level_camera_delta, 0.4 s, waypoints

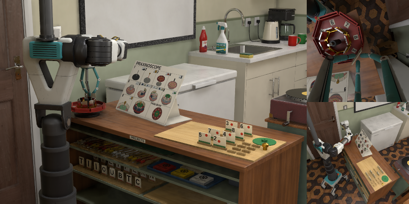R -355 628 2657, 5 100 -5, 7 4 100, 17, tips 0 -15 199, 13 8 199, -13 8 199. Base. Camera 1543, 0 25 97, 100 0 0

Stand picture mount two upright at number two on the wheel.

R522451484504502505501t500500500i500500500m500500500 B500500500
